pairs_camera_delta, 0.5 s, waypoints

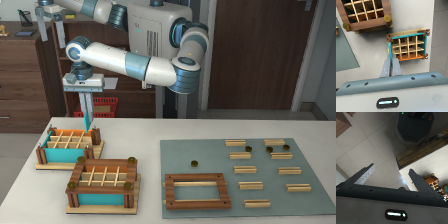R -516 -317 1438, -1 85 53, 77 34 -54, 128. L -285 21 1149, -2 85 52, -100 -3 1, 5. Base. Camera 801, 1 -85 -52

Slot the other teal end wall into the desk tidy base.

R: position x=+0 y=+0 z=+0 rotation rx=+0.1 ry=+0.0 rz=+0.1 | L: position x=+0 y=+59 z=+37 rotation rx=+0.5 ry=-0.5 rz=-0.1 grip=-5 | base forward=+0 left=+0 turn_left=+0.0
